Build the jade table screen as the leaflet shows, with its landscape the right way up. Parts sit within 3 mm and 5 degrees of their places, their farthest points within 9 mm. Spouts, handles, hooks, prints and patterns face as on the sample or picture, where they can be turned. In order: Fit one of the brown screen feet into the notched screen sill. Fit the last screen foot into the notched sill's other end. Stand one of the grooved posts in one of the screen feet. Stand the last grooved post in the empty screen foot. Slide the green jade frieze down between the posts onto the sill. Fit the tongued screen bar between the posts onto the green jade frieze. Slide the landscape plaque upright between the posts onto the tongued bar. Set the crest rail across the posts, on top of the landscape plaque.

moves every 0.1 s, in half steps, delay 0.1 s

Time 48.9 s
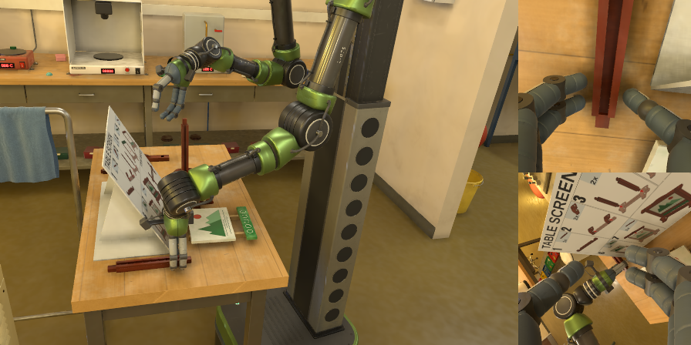C526 R441602538468578445538563568038t500472645i512527647m488527647e532590631 L461676474501600497474503596034t500526645i512475646m488475647e535592501

R505490506 Lt500496500i500505500m500506499
R509484510 Li500505500
R507492505 Li500505500m500506500
R502506496 Lt500496500i500505500m500504500
R498512491 Lt500496500i500505500m500504500
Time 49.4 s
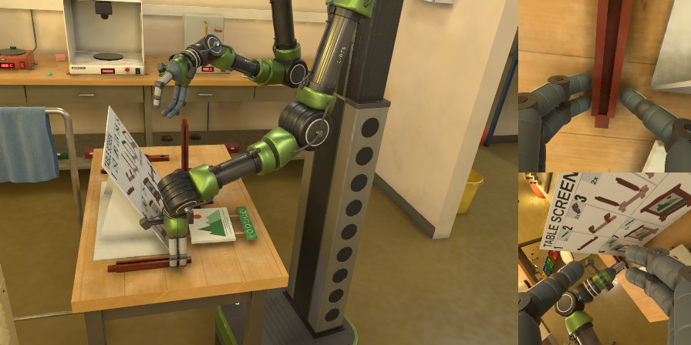C526 R442600538468577445538563568038t500472645i512527647m488527647e533590631 L461676474501600497474503596026t500523645i512480646m488480646e535592501

Lt500496500i500505500m500505500
Lt500496500i500505500m500505500
Lt500501500i500501500m500505500
Lt500490496i500507497m500507497
L501498501t500480491i500515493m500514493
L501478501t500471486i500522490m500520490
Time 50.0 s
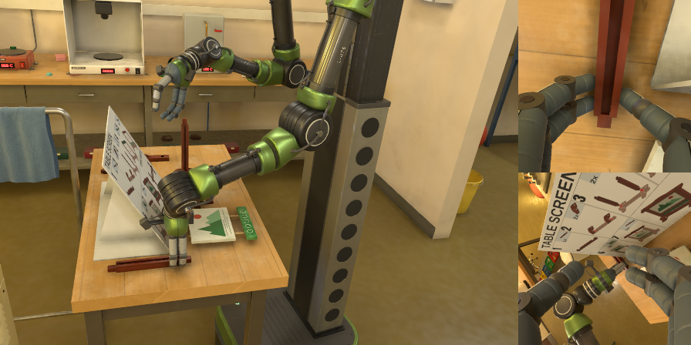C526 R441602537469578445538563568038t500472645i512527647m488527647e532590631 L461676474501600497474503596019t500520645i512485647m488485647e535592501

L500456500497502500500t500473487
L502446493491506502500m500520491
L502450487484512503500m500521491
L501460477474520504500
L499464472467524505500
